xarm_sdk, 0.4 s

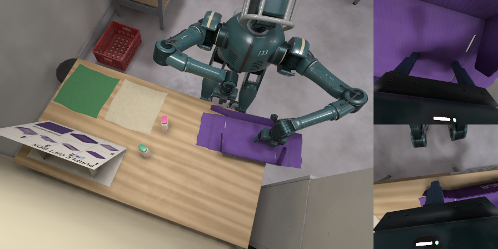R 316 -42 869, 0 1 -100, -11 99 1, 0. L 438 234 835, 1 0 -100, -11 99 0, 89. Base. Camera 867 -98 1883, -34 -6 -94, -32 94 5
right.set_servo_cartesian([315.6, -41.6, 869.2, 179.6, 0.0, -173.9])
right.set_gripper_position(0)
left.set_servo_cartesian([437.9, 233.9, 834.8, 180.0, 0.6, -173.7])
left.set_gripper_position(685)
base.move(0.0, 0.0, 0.0)

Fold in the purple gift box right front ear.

right.set_servo_cartesian([318.1, -41.6, 865.3, 179.6, 0.0, -173.9])
left.set_servo_cartesian([437.1, 234.7, 824.8, 179.7, 0.3, -173.7])
left.set_gripper_position(687)
